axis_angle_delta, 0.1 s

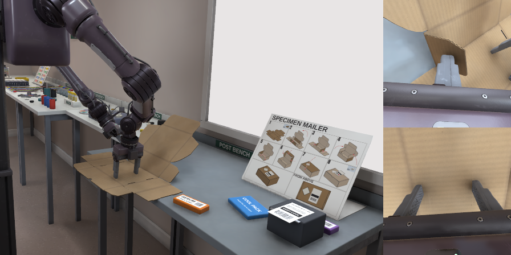R 350 -67 16, -1 15 -99, 100 5 0, 80. L 438 99 71, 40 -58 -71, -61 -75 27, 0. Base. Camera -266 -1240 505, 61 76 -22, 79 -61 6

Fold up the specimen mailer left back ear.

right position: -0.1 -0.1 -1.3; rotation: 0.97 -0.24 0.05 0.2; gripper: 8.0
left position: 1.0 -2.1 -0.9; rotation: -0.67 0.51 -0.54 0.1
base: 0.0 0.0 0.0
